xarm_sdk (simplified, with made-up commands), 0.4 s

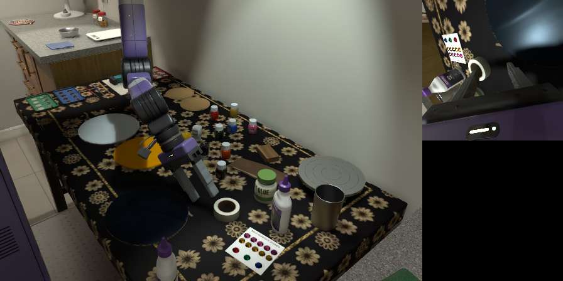R 169 -532 35, 18 -58 -80, -23 76 -60, 65. Camera -251 -1070 618, 54 65 -53, 77 -64 0
arm.set_servo_cartesian([168.6, -532.3, 35.1, -142.9, 0.2, -163.3])
arm.set_gripper_position(503)

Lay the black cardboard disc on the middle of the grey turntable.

arm.set_servo_cartesian([150.2, -525.8, 33.2, -142.8, 0.0, -163.4])
arm.set_gripper_position(516)
